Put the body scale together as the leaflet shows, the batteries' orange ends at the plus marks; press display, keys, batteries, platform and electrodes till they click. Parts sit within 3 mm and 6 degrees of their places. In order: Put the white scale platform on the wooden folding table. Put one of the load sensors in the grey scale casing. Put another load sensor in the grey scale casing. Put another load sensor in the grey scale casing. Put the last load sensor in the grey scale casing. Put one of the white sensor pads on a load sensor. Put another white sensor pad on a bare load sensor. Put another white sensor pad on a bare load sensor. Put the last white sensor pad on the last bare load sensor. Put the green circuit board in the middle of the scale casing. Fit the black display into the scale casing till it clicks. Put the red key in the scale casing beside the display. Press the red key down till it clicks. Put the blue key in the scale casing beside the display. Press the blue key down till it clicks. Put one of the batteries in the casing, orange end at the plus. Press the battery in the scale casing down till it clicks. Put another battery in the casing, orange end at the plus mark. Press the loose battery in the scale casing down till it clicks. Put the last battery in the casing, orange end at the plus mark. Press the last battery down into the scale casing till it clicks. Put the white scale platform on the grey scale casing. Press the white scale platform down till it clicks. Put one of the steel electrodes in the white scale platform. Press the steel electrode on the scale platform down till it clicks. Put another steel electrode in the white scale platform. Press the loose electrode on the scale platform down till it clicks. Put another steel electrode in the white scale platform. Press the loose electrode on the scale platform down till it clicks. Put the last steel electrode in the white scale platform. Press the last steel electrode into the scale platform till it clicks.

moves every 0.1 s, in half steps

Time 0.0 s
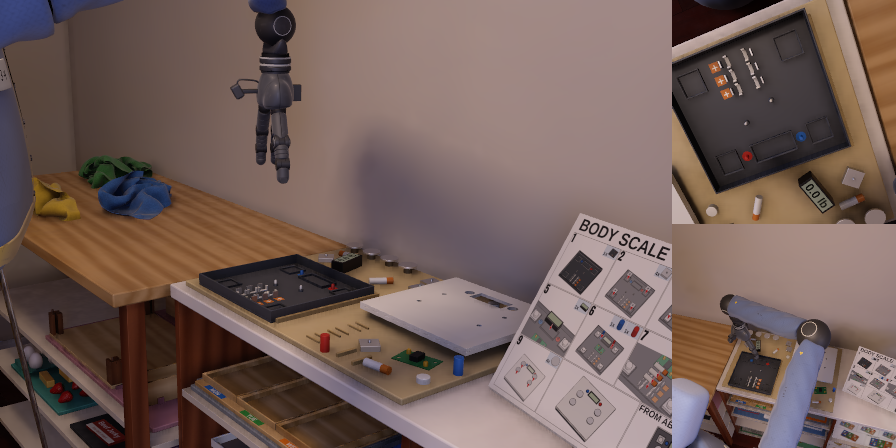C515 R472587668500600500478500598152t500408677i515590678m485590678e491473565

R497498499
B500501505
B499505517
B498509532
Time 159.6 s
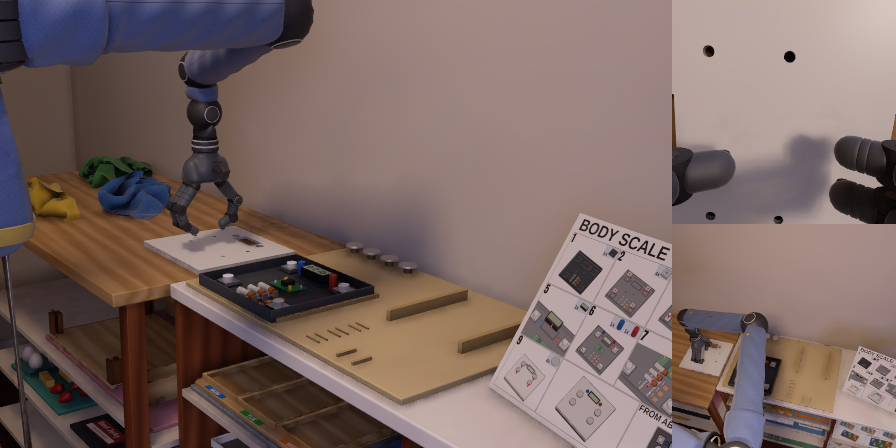C515 R429636727500600500421500439073t500452666i515547668m485547667e474513636

Rt500429498i500567502m500566502
Rt500440488i500557491m500556491
hold
Rt500486492i500517491m500518491
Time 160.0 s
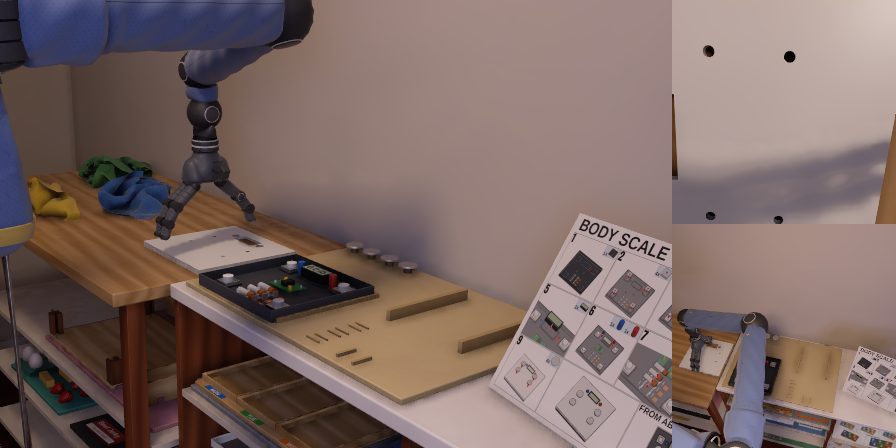C515 R429636727500600500421500439152t500385659i515610664m485610664e474513636

hold
Rm500506497
R498508501t500506505i500494503m500494503
R495526504i500494503m500494503
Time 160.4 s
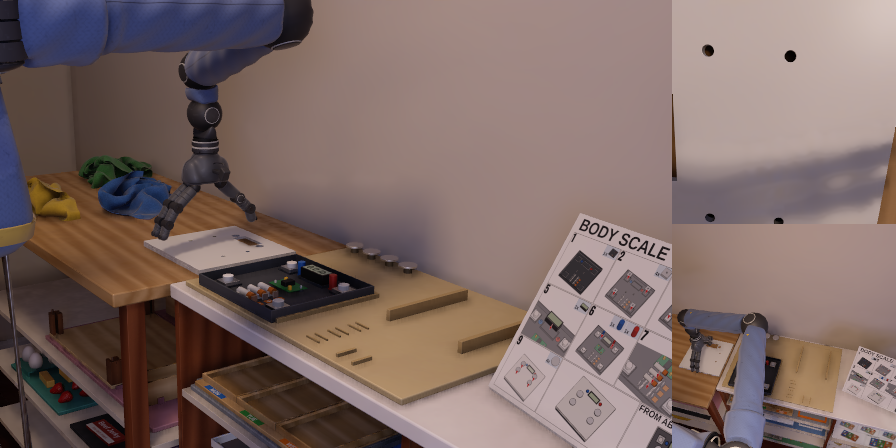C515 R429638728500600500421500439152t500383659i515613663m485614662e474513636

R495540504t500506505i500494503m500494503
R497540504t500504504i500496503m500496503
R498536501t500503503
R497528499t500499500i500501500m500500501
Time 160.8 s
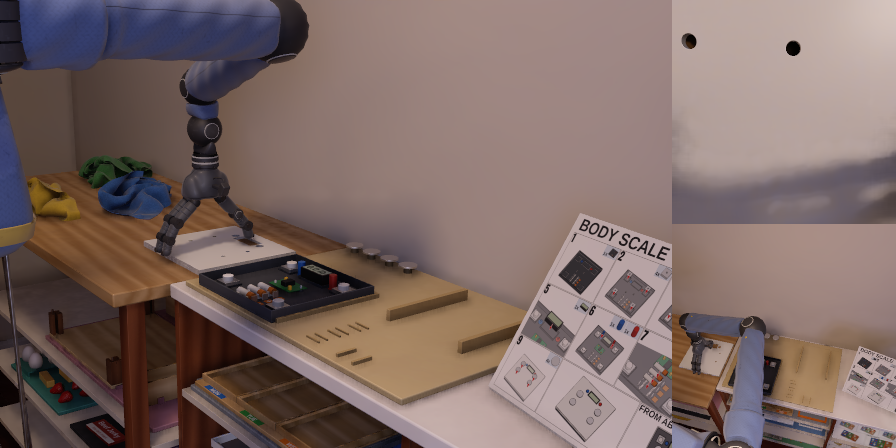C515 R429647728500600500421500439152t500389663i515609666m485609666e472519637

R499518498t500505503i500496503m500495503
Rt500501501i500500501m500499501
Rt500502502i500499501
Rt500503502i500496503m500497503
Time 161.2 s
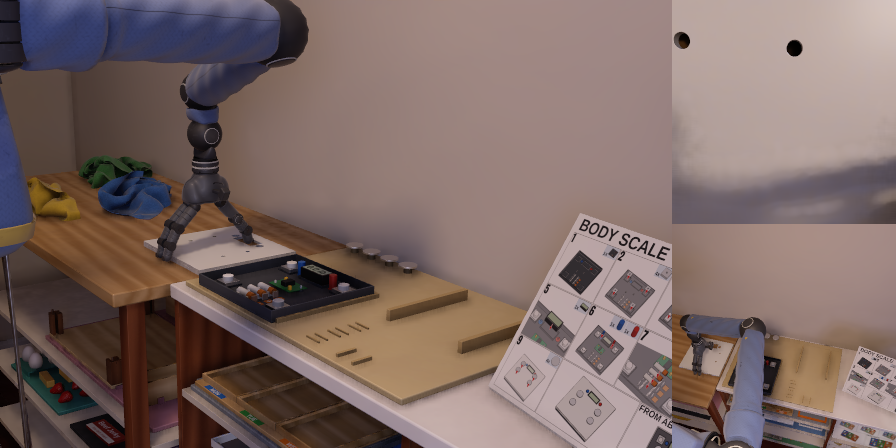C515 R429648728500600500421500439152t500390665i515608667m485608667e472521637

Rt500511508i500487508m500487508
Rt500513509i500487509m500487509
Rt500511508i500488508m500487508
Rt500505502i500496501m500496501
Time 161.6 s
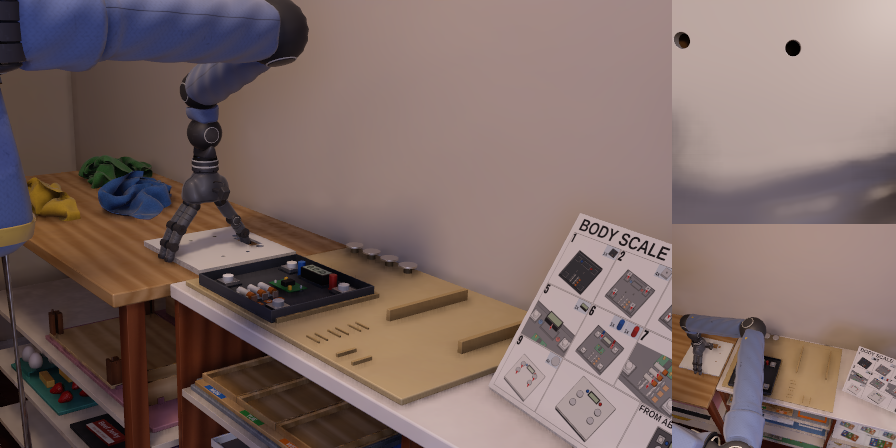C515 R429648728500600500421500439152t500397671i515602673m485601673e472521637

Rt500517507i500486505m500486505
Rt500531510i500476508m500476508
Rt500536512i500471510m500472510
Rt500536512i500470510m500470510
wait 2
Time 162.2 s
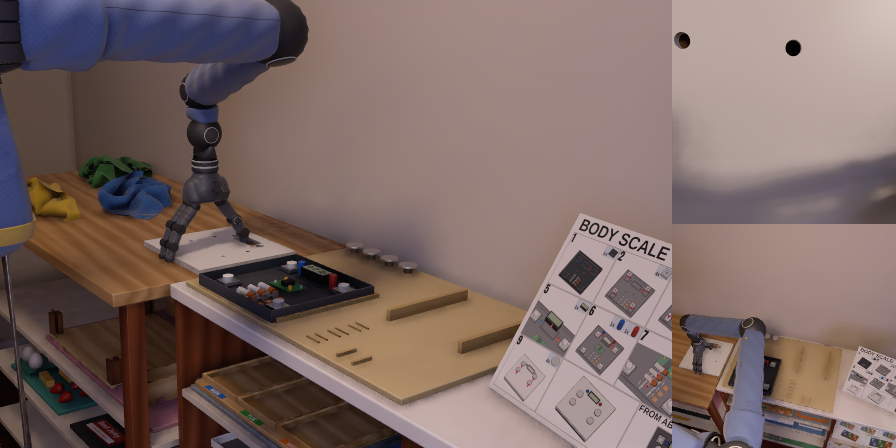C515 R429648728500600500421500439152t500399671i515600672m485600672e472521637

R497488499
R497474499
R497452499
R500436496
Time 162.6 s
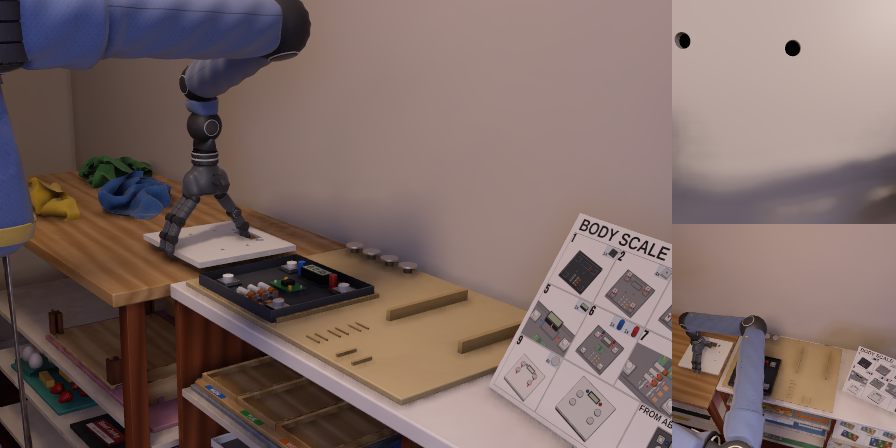C515 R429642728500600500421500439152t500399671i515600672m485600672e472518637

R509432482e520454486
R519444462e530440474
R534468437501500497500e544440458
R544490416e560468441
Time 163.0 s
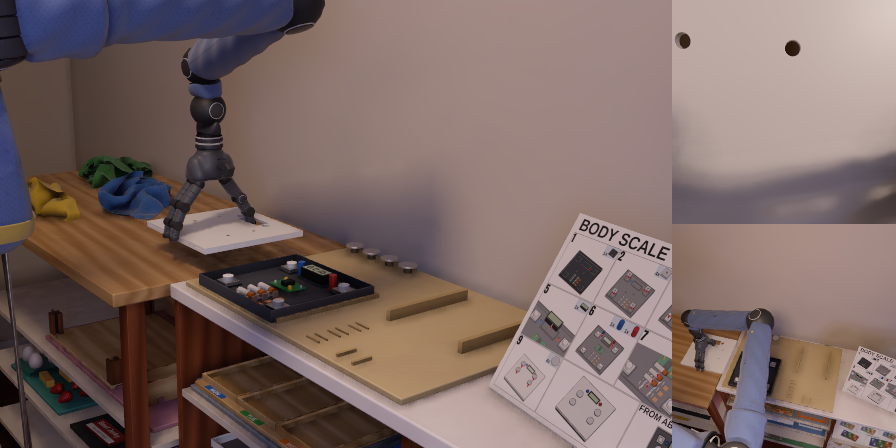C515 R434634718501600501421502439152t500399671i515600672m485600672e479506631

R550494407e567482432
R552494406502500499500e567490427
R550498407e565496424
R548498407e559490424
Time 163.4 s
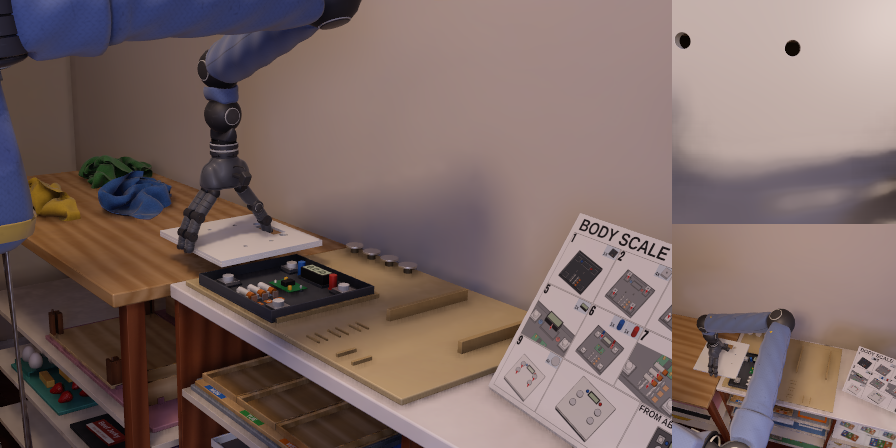C515 R445634699502600502421503439152t500399671i515600672m485600672e493503615

R548498407499500498500
R546496408501500497500
R548494407501500497500
R549496409
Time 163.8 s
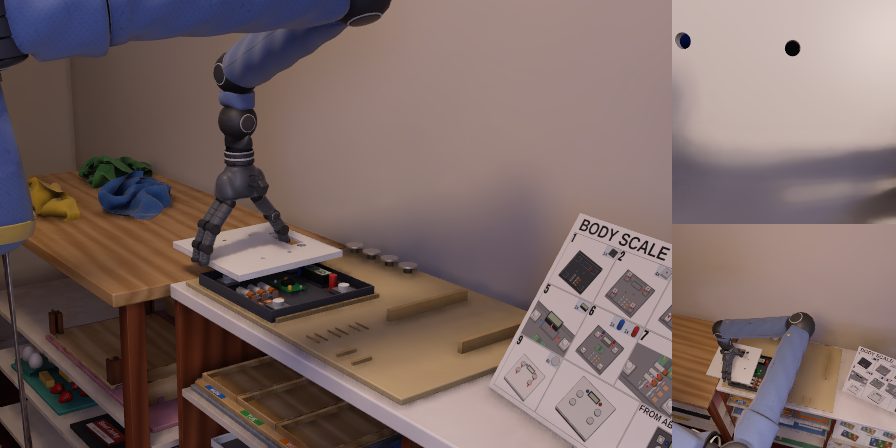C515 R456634679503600503421504439152t500399671i515600672m485600672e505501597

R549496409499500498500e547508410
R547498410501500497500
R547498410
R544496416501500497500
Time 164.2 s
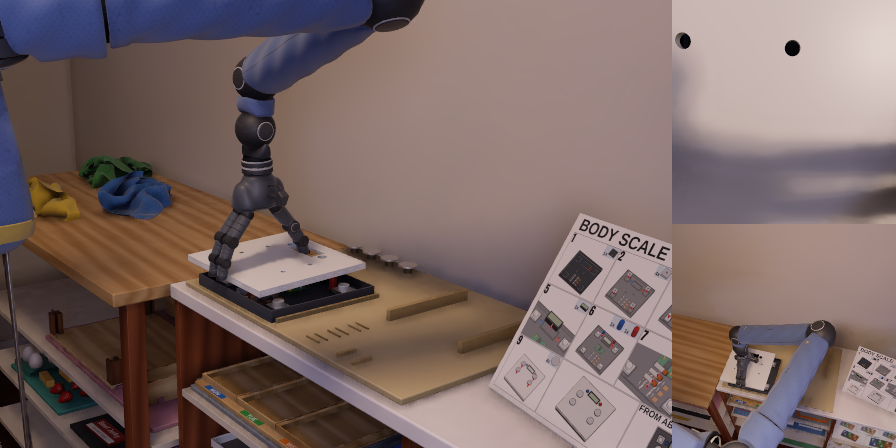C515 R466634659504600504421505439152t500399671i515600672m485600672e515502577

R533494435
R522494458
R510498480t500533508i500470509m500470509
R502502495t500479495i500515498m500515498
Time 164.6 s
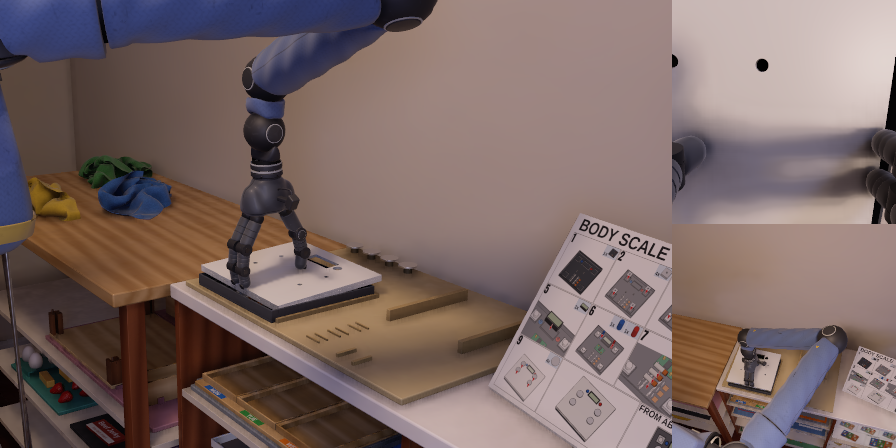C515 R471633651505600505421507439112t500434683i515569683m485569683e518501566

Rt500472492i500520496m500522495
Rt500467489i500523493m500527492
R496500500t500489495i500508496m500512495
Rt500501500i500502499m500501499
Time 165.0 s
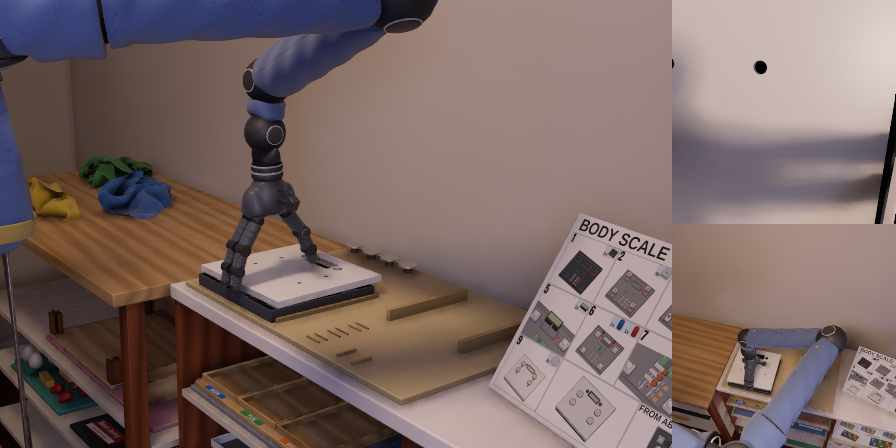C515 R471634651505600504421506439152t500403674i515591678m485595677e518502566

R497496504t500498499i500505497m500502498
R503498516498498501500t500488493i500513492m500510493
R506500526497498504500t500485490i500516489m500514490
R508500530497498504500
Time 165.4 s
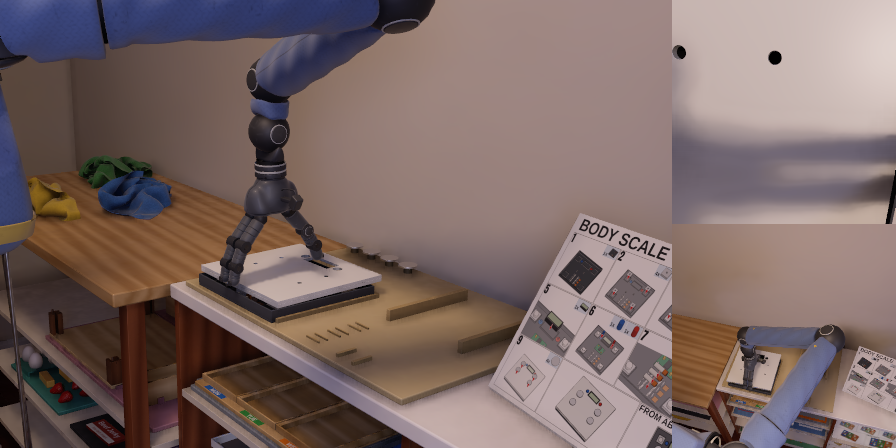C515 R472634655503600503421504438152t500394668i515604670m485604670e518502568

R505498524497498504500
Rm500503498
R497500504
R497508499
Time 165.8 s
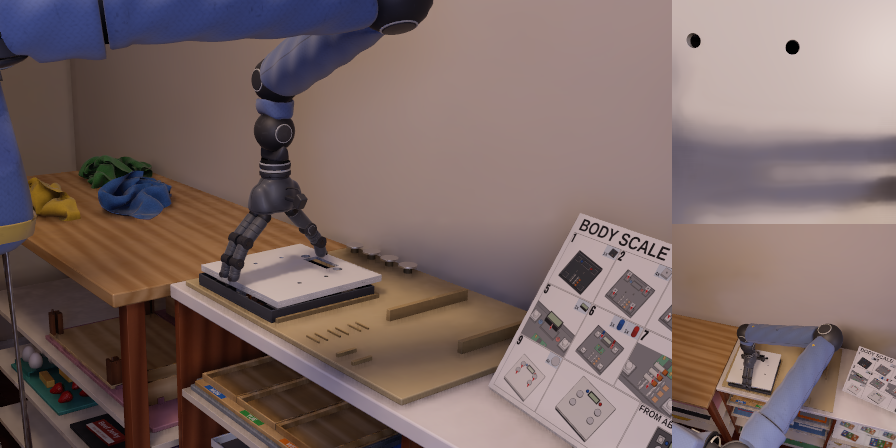C515 R473635657502600502422502438152t500390665i515608666m485608667e517503570

R497516499
R498518501
R496514502
R498508501
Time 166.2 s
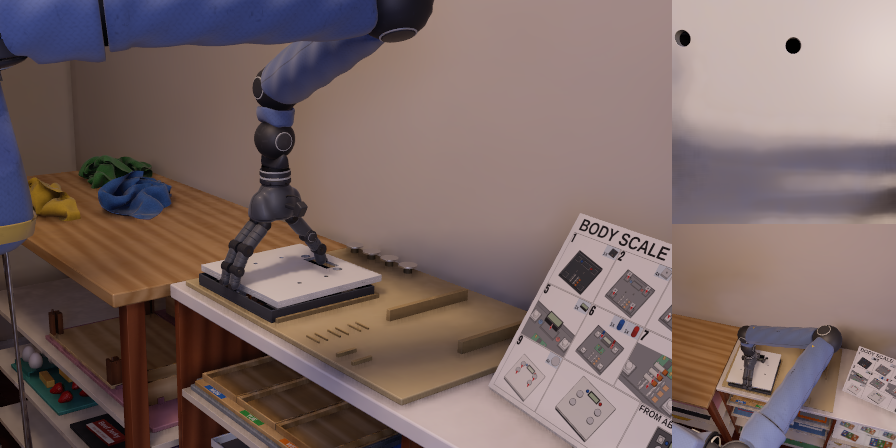C515 R473638657501600502422502438152t500390665i515608666m485608667e517505570

R502506504
R505502506
R509498509
R512496512
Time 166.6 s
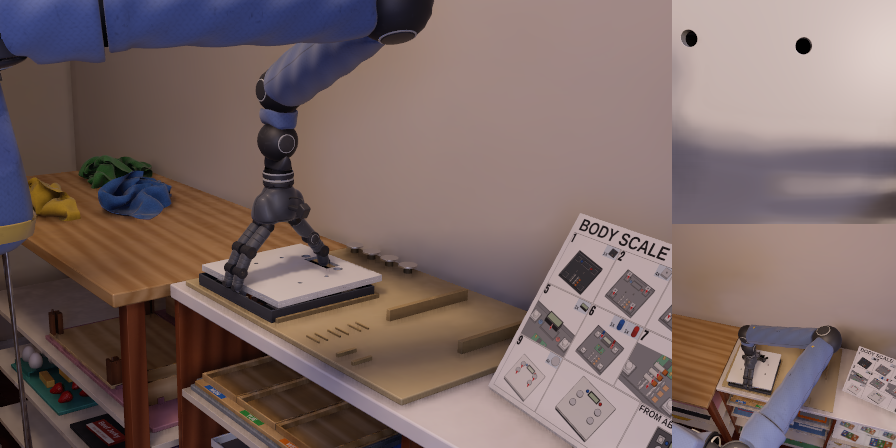C515 R475639658502600502422502438152t500391665i515608666m485608666e517506571

R511496513
R510498511
R509498509
Ri500499501
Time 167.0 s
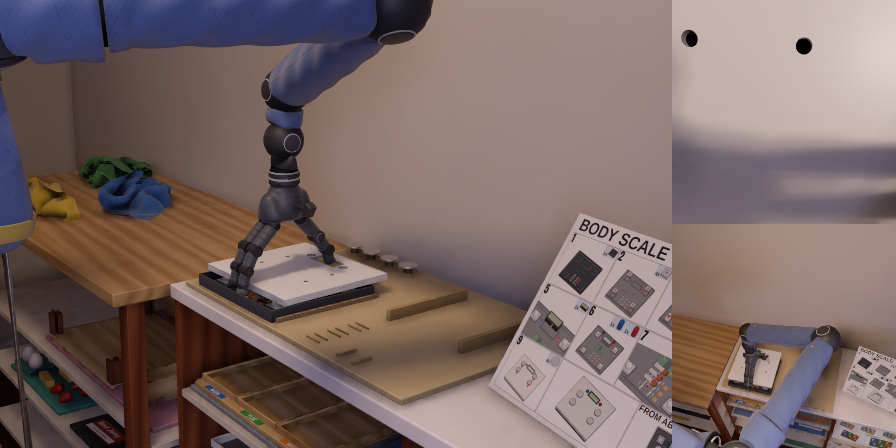C515 R477639661502600502422502438152t500391665i515609666m485609666e517506571

R499496503m500499500
Rt500499499
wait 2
R494500496m500499501
R492500493498500501500t500503503m500501500
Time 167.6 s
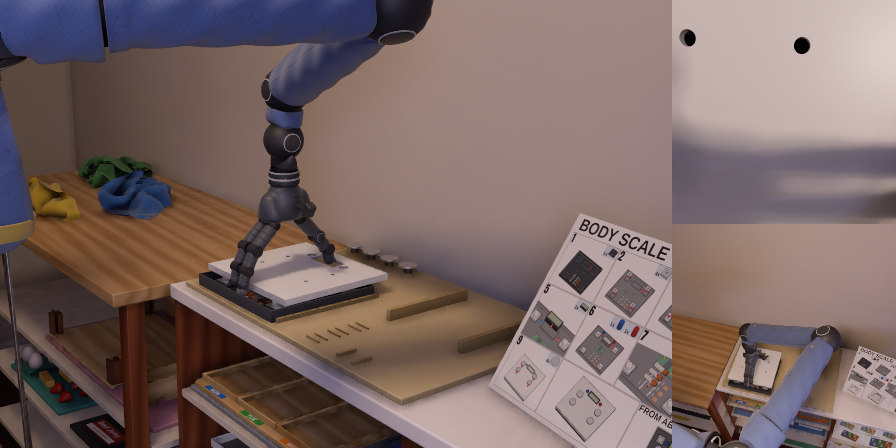C515 R477639660502600502422502438152t500390665i515608666m485608666e517506571

R492500493t500511508m500501499
Rt500512509
Rt500513508m500501499
Rt500506503i500495503m500496503
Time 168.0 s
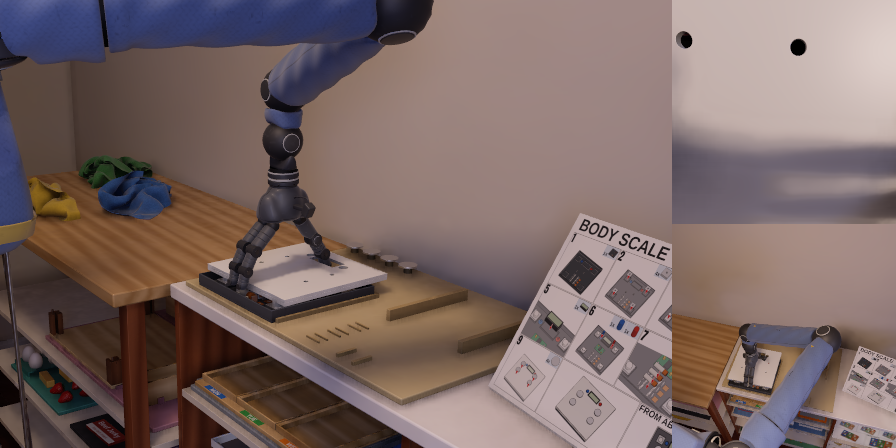C515 R477639660501600501422502438152t500400672i515608667m485609665e517506571

Rt500517506i500485507m500486507
Rt500529509i500476510m500476511
Rt500534510i500474510m500476510
Ri500475510
Rt500533510
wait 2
